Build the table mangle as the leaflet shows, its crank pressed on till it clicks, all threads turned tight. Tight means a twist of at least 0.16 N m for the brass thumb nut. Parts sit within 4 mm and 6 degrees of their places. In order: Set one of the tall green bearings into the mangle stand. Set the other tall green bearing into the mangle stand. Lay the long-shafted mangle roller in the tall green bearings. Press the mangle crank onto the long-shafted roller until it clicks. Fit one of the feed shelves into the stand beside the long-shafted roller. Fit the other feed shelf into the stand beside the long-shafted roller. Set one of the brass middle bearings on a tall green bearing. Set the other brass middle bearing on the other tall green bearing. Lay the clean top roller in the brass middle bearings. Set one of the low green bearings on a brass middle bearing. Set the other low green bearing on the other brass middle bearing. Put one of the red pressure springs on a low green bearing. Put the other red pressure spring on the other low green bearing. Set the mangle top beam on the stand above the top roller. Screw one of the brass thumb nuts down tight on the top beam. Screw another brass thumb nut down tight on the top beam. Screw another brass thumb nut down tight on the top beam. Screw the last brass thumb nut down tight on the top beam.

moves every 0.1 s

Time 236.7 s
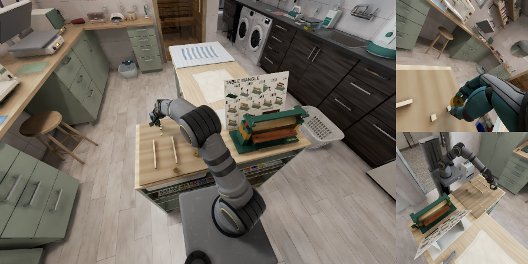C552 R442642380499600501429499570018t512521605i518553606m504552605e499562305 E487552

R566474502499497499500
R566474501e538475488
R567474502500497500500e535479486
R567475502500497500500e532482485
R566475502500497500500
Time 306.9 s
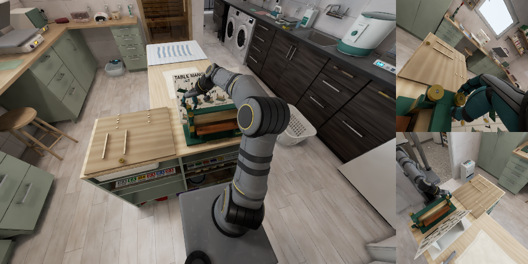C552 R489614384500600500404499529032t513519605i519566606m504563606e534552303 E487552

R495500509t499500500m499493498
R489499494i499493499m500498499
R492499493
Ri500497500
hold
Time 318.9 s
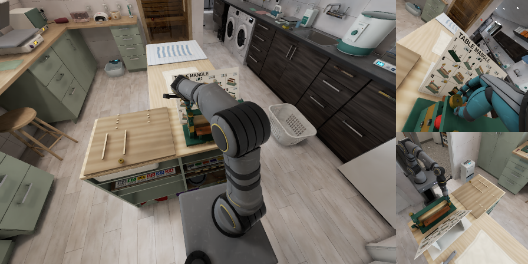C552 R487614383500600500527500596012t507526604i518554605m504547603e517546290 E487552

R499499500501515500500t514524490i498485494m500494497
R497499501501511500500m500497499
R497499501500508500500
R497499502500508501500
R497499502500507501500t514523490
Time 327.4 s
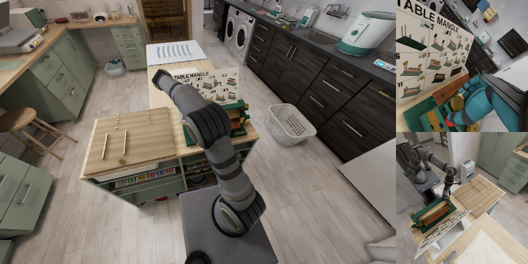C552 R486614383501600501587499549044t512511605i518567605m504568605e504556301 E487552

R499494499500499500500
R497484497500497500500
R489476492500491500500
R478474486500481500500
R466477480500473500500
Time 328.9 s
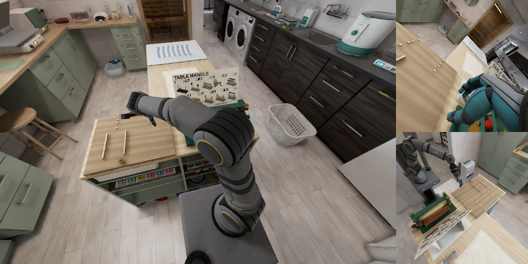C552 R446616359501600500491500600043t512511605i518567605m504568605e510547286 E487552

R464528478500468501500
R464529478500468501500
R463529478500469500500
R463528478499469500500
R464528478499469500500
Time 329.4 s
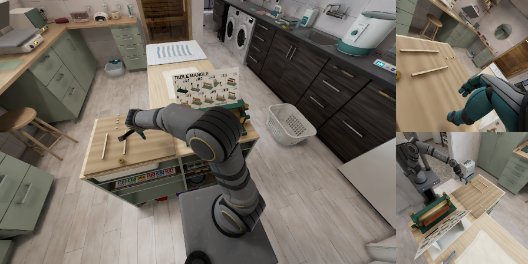C552 R428629348501600500444500583043t512511605i518567605m504568605e506549289 E487552

R464528479499468501500
R464528479500468501500
R464528479500468501500
R463528478499469501500
R463529478499469500500
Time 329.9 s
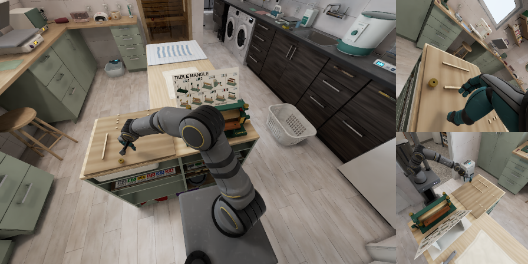C552 R411642338501600500411501545043t512511605i518567605m504568605e501558300 E487552

R463528478499469500500
R466526480500470501500
R471523483500474501500
R479517488500481501500
R488510493500489500500
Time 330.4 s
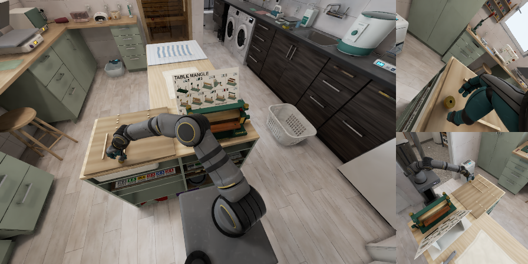C552 R397653330501600500400501506043t512511605i518567605m504568605e495575313 E487552

R495504496499495501500
hold
R501499500
R502499501500500500500
hold
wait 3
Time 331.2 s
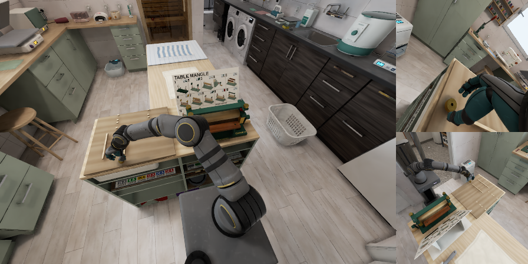C552 R397654329500600500400500504043t512511605i518567605m504568605e494578315 E487552

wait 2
R501506500t500507500i500495500m500495500
R501513500501499500500
R502517500m500495500
R501515500t500505500i500496500m500495500
R501509500t500505500i500496500m500495500
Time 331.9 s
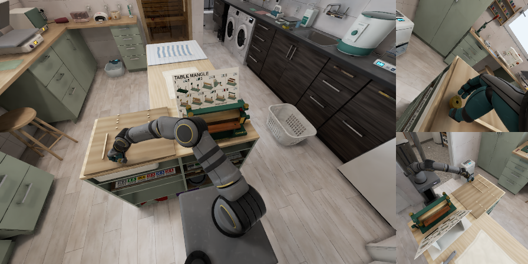C552 R397658329500600501400500503032t512517605i518562605m504563605e493580315 E487552

Rt500505500i500496500m500495500
Rt500505500i500496500m500495500
Rt500505500i500496500m500495500
Rt500505500m500495500
Rt500504499i500499500m500499500
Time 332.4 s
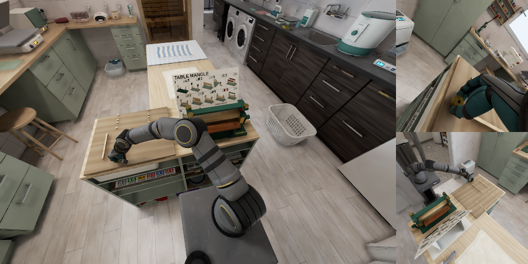C552 R397660329500600501400500503021t513522605i518557605m504556606e493580315 E487552

Rt501509497i500496499m500498499
Rt501514495i500493498m500497498
Rm500496498
Rt501514496i500491498m500494498
hold
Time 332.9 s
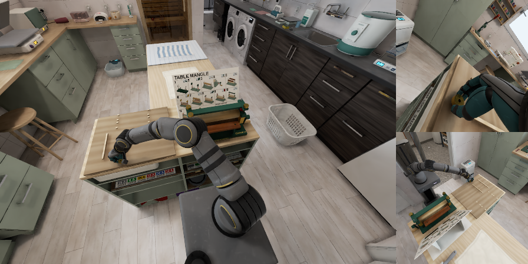C552 R397660329500600501400500503019t513525604i518557605m503556605e493580315 E487552

R502497501
R504485502
R510472504500501500500
R526464511500505500500
R542463518499508500500
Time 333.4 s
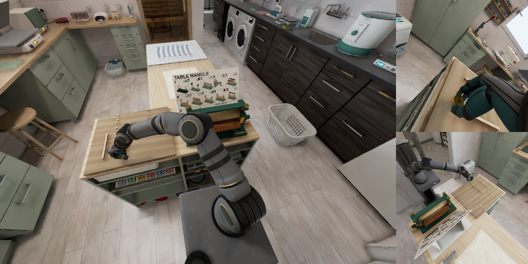C552 R402651332500600501400500506019t513525604i518557605m503556605e497575315 E487552

R553464523500510500500
R556465524500510500500e548466495
R556466524500511500500
R557466525499510500500
R557466525499510499500
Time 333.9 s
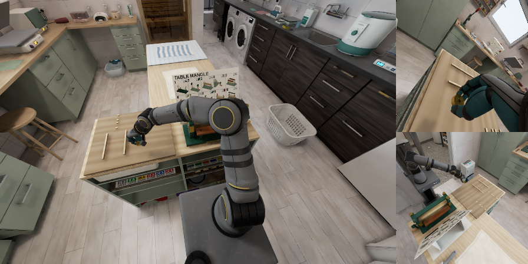C552 R427635343500600501403499523019t513525604i518557605m503556605e518559311 E487552

R557465524499510499500
R556465524500510499500
R557465525500510500500
R557466525500510500500i499490497
R557466525499510500500
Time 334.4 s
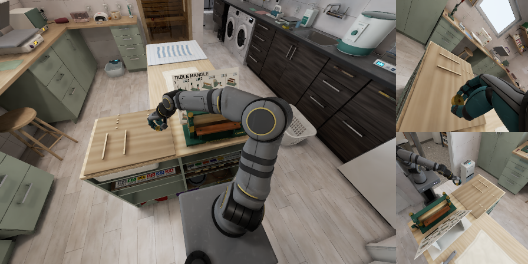C552 R453620354500600501407500538019t513525604i518557605m503556605e536550301 E487552

R557467525499511500500
R558468525500511500500e524495478
R559472526500511499500
R561477527500511499500
R562483528500510500500
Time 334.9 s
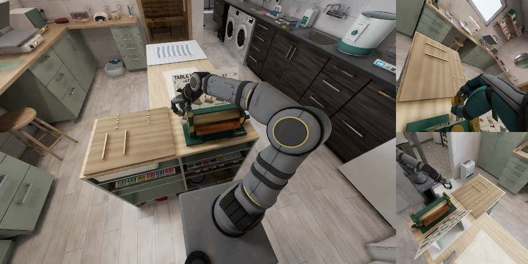C552 R477608364501600501415500552019t513524604i518556605m503555605e546548291 E487552

R563488528500510500500
R563493528499510500500
R564497528499510499500
R564499528500510500500
R564500528500510500500
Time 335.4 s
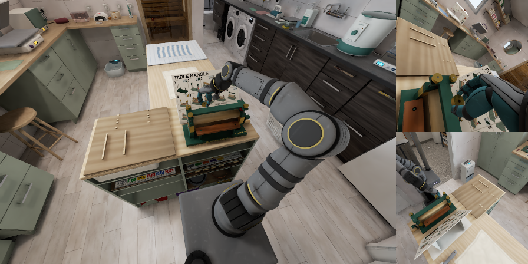C552 R506604377500600500424500565019t513524604i518556605m503555605e555550289 E487552

R564500528500510499500
R564500528500511499500
R563500528500512499500
R563500527500512500500
R563500527500510500500
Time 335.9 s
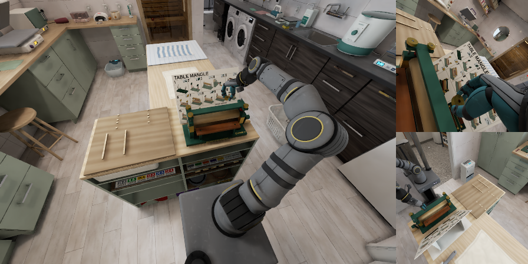C552 R538604390500600499438500578019t513524604i518556605m503555605e562556293 E487552

R562500527501509499500
R553504524500507499500
R541507518500506499500
R523508511500504500500
R510506505
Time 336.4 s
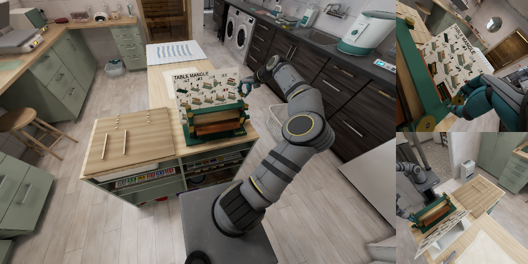C552 R557607399500600499445501584019t513524604i518556605m503555605e566564301 E487552

R502503501
hold
hold
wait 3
R499500500
R498500500
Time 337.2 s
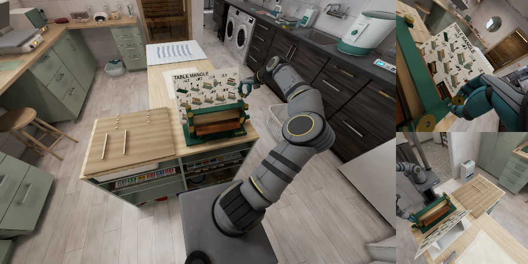C552 R558608399501600500446501584019t513524604i518556605m503555605e566564301 E487552

hold
hold
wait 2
R500502500501500500500e505503498
R500504500502500501500e506503497
R500505500
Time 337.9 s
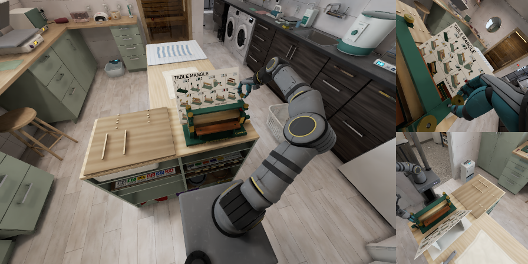C552 R557608399500600501446500584019t513524604i518556605m503555605e568565300 E487552

R500505500501500502500t502513497
R499505500500500501500
R500506500
R500506500
R500506500
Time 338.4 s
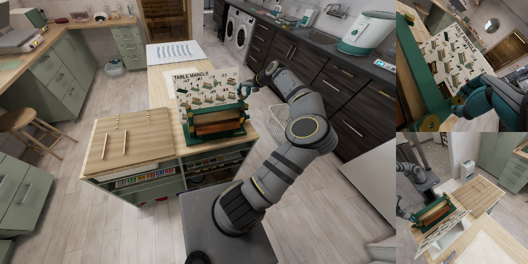C552 R557611399499600501446498584019t513524605i518556605m503555605e568565300 E487552

R500505500
R500505500
hold
hold
R499500500
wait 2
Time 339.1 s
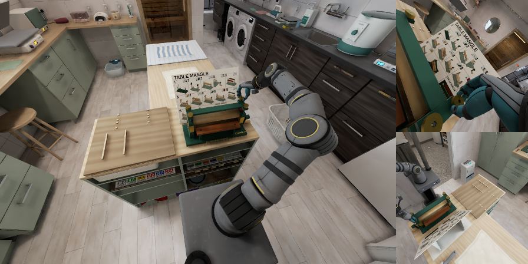C552 R557613399499600501446498584020t513523605i518557605m503555605e569565300 E487552

Rt501507498i499495499m500498499
R500500501t500501500i500500501m500499500
Rt500499500i500501500m500501500
R500500502t500498500i500502500m500502500
R501500504t500498500i500502500m500503500
R502500507t500498500i500503500m500503500
R505501515499500499500t500498500i500502500m500503500
R504501518i500500499
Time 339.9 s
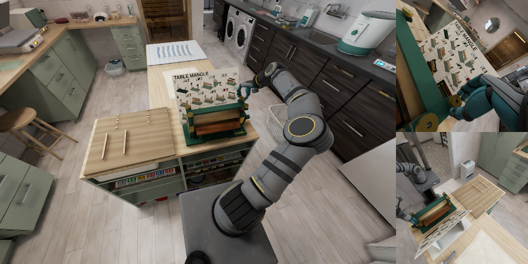C552 R558613401499600501446498584027t513519605i518560606m503559605e568567303 E487552

R487501506499500499500t500500499
R471500486t500501499i500499500
R477499470t502503499
R495499468t509508500
R525500489t506507500
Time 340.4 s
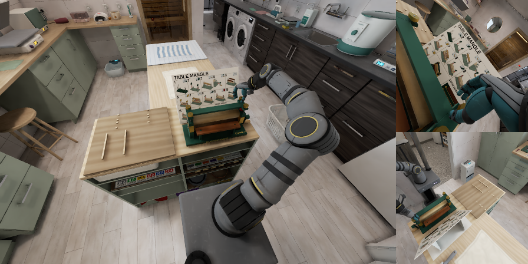C552 R553613396500600500446500584030t512517604i518559605m503560605e567562298 E487552

R539500513t502502500
R527501530t499500500m500497499
R505502530t499499500m500494498
R474501510m500498499
R460500487e495481484
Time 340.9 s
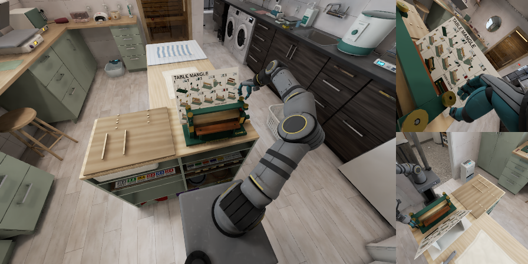C552 R558613404500600500446500584029t512518604i518559605m504560605e567569305 E487552

R475499470t501501500
R496499469t509507501m500500501
R525499490t506506500
R538500513t502502500
R527502530
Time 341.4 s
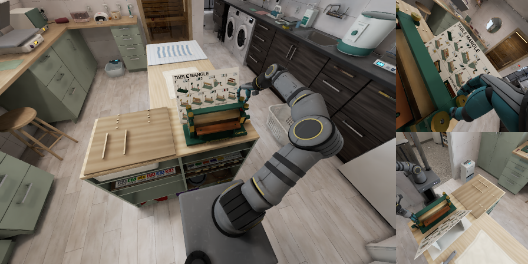C552 R559613397500600500445500584032t514519605i519562606m504565607e570565299 E487552

R505503530t499500500m499493498
R475501510m500498499
R460499487
R475499470m500501500
R495499469t509506500
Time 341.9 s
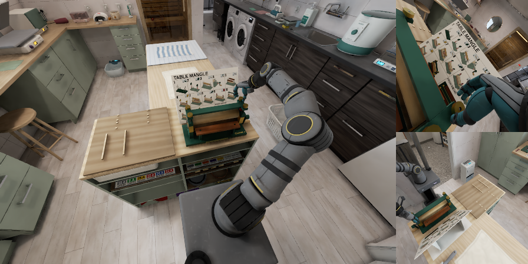C552 R552613399500600500445500584032t508514605i518559605m503559605e566564300 E487552

R525500490t506506499
R539500514t502502500i500501500
R527501530
R505502530t499499500m500494498
R474500510i499496500m500498500e493500508
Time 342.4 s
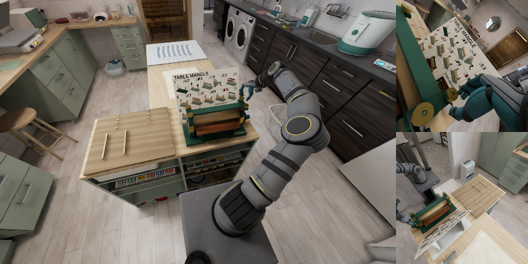C552 R562613401500600500446500584029t513519605i518562606m503561605e568569305 E487552

R461499487
R475499470t501501500i500499500
R495500469t509506500
R524500490t506507500
R539500514t502502500
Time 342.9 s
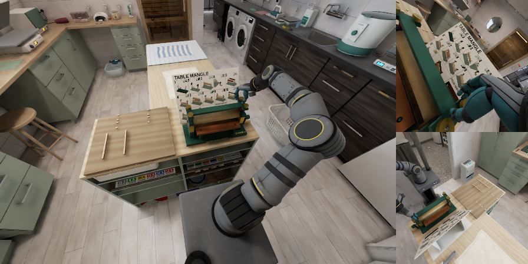C552 R555613395500600500445500584029t513519604i518559606m504562606e569563297 E487552

R527501530t500501500
R505502530m499494498
R474500510
R460499487
R475500470t501501500m500501500
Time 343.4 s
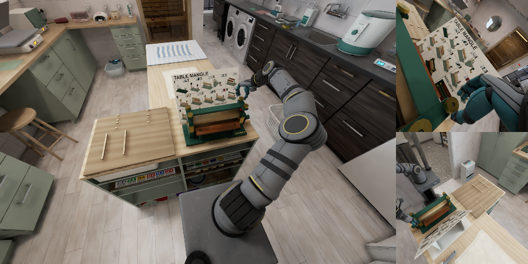C552 R557614403500600500446500584030t507516604i518560606m503559605e567566303 E487552

R495500469t510506501
R525500490t506506500
R539500514t502502500
R527501530m500497500
R505502530t499500500m500493499
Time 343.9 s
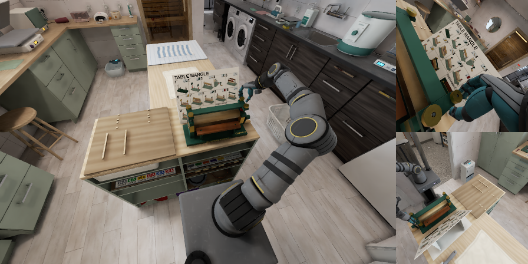C552 R562613400500600500446500584030t514519605i518563606m503561605e569567302 E487552

R474500510i499496499m500498500e493500508
R461500487i500499500
R475499470
R495500469t510506500
R524500490t506506499
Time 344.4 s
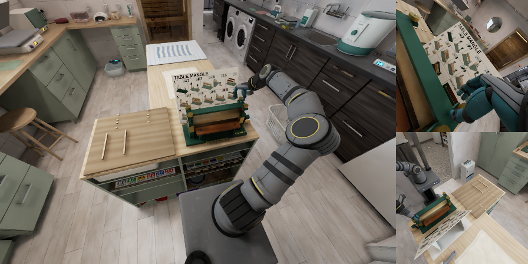C552 R553614396500600500446500584029t511518605i518559606m503559605e568563298 E487552

R538500514t502502500
R527501530
R505502530t499499500m500494498
R475500510i499496499m500498499
R461499487i500499500
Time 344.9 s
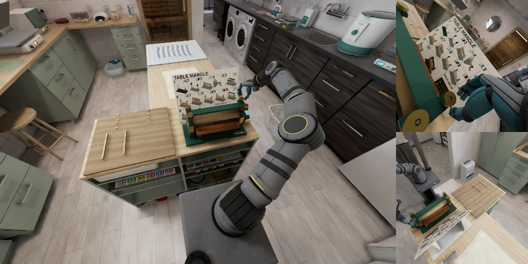C552 R558614404500600500446500584029t512518605i518560606m503559605e567569305 E487552

R475500470t501501500m500500501
R495500469t509506501
R525500490t506507500
R539500514t502502500
R527501530m500497499
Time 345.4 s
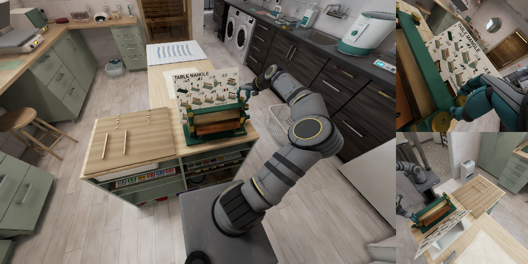C552 R557613396500600500445500584030t513519605i518559606m504565607e569565299 E487552

R505502530t499499500i499497499m499494498
R474500510e493501509
R461499487t499500500
R475499470m500501500
R495500469t509507500
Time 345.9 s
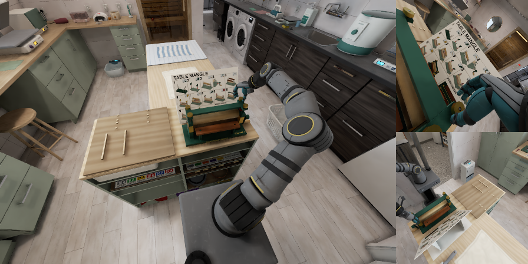C552 R552614399500600500446500584032t508514605i518559605m503559605e567564300 E487552

R524500490t506507499
R539500514t502502500
R527501530m500497499
R505502530m500493499
R474500510t499499500m500498500
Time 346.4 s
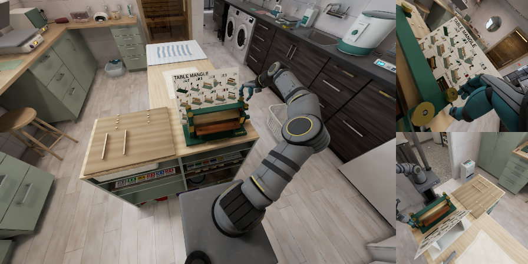C552 R561614403500600500446500584028t513519605i518560605m504560605e568569305 E487552

R460499487
R475500470
R495500469t509506500
R525500490t506507500
R538500512t502502500
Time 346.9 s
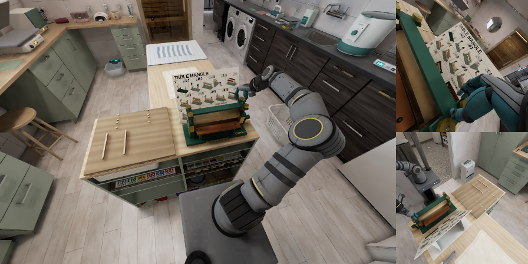C552 R555614395500600500445500584029t513518604i518559605m504562606e568562297 E487552

R523501518
R500501511m499493498
R487499503i499494499m500498499
Rt499500500
Ri500499500m500501500
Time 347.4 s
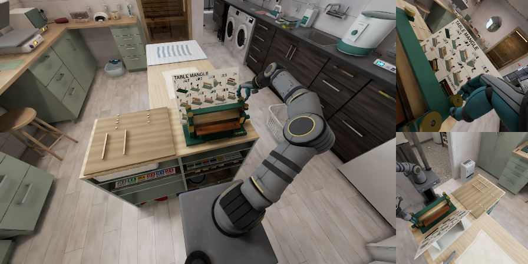C552 R558614400500600500446500584027t513519605i518559605m503559605e568566301 E487552

hold
R499500500i500501500
hold
hold
R505500512
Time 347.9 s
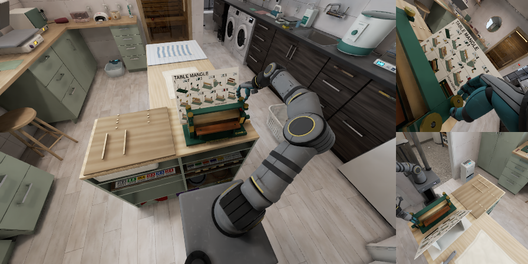C552 R557614400500600500446500584028t513519605i518560605m503560605e568566301 E487552

R505501520
R489501509e498504508
R471501487e499485485
R477499470
R495500468t510507500
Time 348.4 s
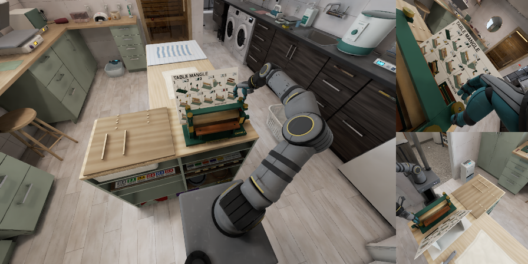C552 R552614399500600500445500584033t508514605i518560605m503560605e567565300 E487552

R524500490t507507499
R539500513t502502499
R527501530t499500500
R505502530i499497500m500494499
R474500510i499496500m500498500
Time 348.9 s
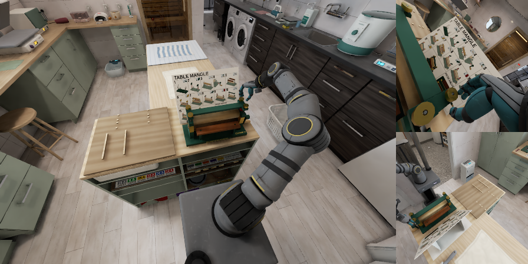C552 R561614403499600500445500584028t513519604i518561605m503560605e568570305 E487552

R460500487
R475499470t501501500
R495500469t510506500
R525500490t507507500
R539500514t502502500
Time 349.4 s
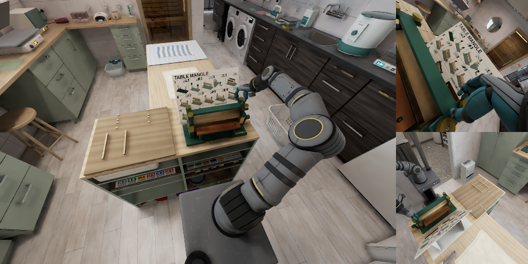C552 R555614395500600500445500584029t513519604i517559605m504562606e569563297 E487552

R527501530
R506502530t499499500m499493498
R475501510m500498499e493500509
R462499489
R481499483m500501500
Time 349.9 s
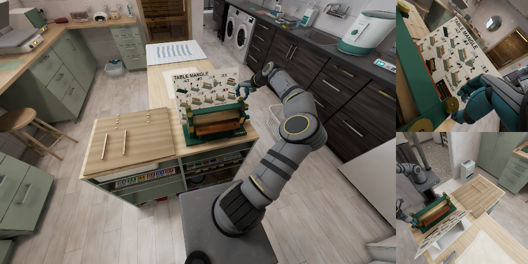C552 R556615402500600500446500584030t502517603i518559605m503559605e567567303 E487552

R503498489t512503501
R512498496t516506501
Rt510507500
Rt502502500
Rt498500500
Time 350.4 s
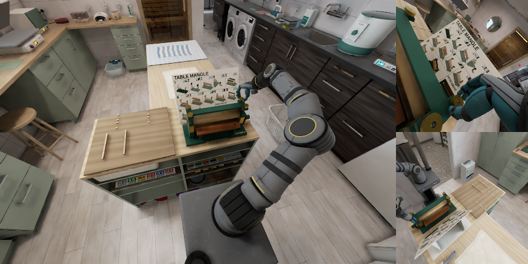C552 R557614399500600500446500584027t517520605i517559605m503560605e569566301 E487552

Rt496499500
Rt497502500i500497500m500498501
Rt498505500i500495500m500496501
Ri500495500
Rt499500500i500494500m500494500
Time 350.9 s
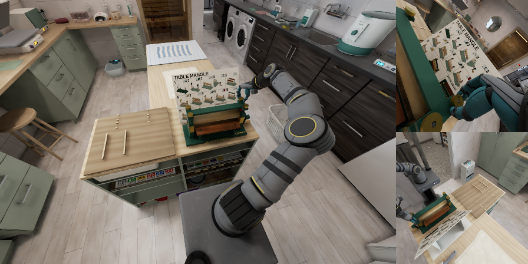C552 R557614399500600500446500584023t513521605i518556606m503557606e569566301 E487552

Rt500499500i500499500m500494500
R500500501m500494499
Rt500503499i500497499m500499499
Rt501514497i500490497m500497498
Rt502522493i499485495m500495497
Rm500494497
R500499500500501500500
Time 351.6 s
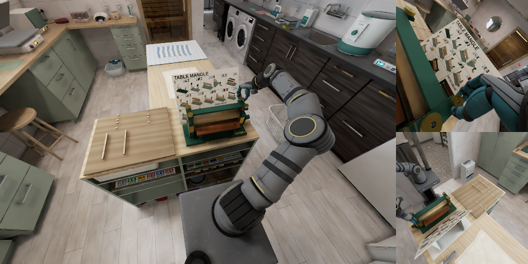C552 R557614400500600500446500584018t512522604i517554605m503552605e569566301 E487552

R500499500500508500500t503520494i500485495m501494498
R500499500500516500500t503523492i500483494m501493497
R500499500500521500500t504526491i499481493m501492497
R500499500500523500500t505527490
R501499500500523500500t507527490m500491496
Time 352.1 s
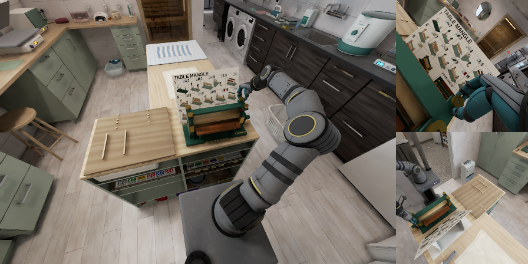C552 R557614400500600500466500594018t507522604i518553605m504553605e565561298 E487552

R501499500500523500500t510527490m500490496
R502499500500518500500
R502499500500513499500t513527490
R502499500500509499500
R503499500500508499500
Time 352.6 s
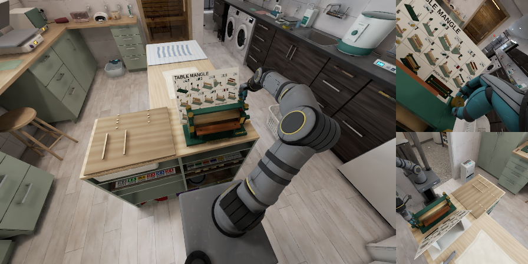C552 R557614399500600500491500600018t509522604i518552605m503553605e558555296 E487552

R503499500500508500500
R503499500500508500500
R503499500499508500500
R503499500499509500500
R503499500500509500500
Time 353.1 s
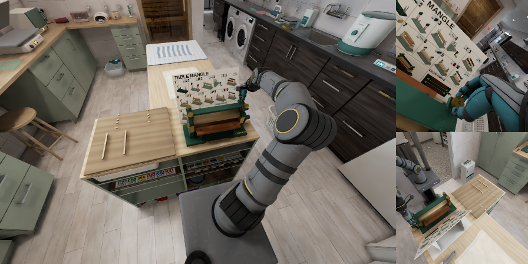C552 R557614400500600500503500600018t510522604i518552605m503554605e555553296 E487552

R503499499500509500500t511528489
R501500500500498500500
hold
hold
hold
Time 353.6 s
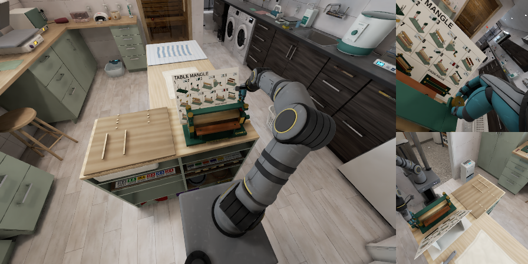C552 R557614400499600500504500600018t511522604i518552605m503554606e554553296 E487552

hold
R503500499500507500500
R505500499500514499500
R505500499500519499500
R505500499499520499500t511527489m501489495
